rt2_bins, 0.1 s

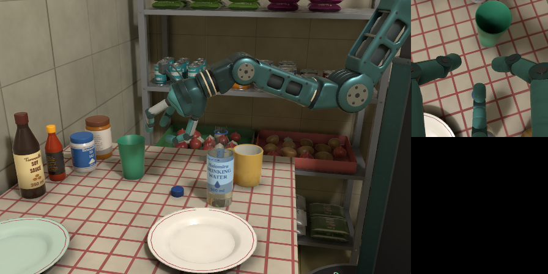R 555 -347 165, 24 -60 -76, -95 2 -32, 42, tips 0 -35 151, 23 13 150, -23 13 150. Camera 1057 420 496, -60 -72 -36, -77 64 1

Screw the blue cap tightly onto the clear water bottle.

0 126 133 111 156 135 119 165 128 121 130 138 134 131 118 134 131
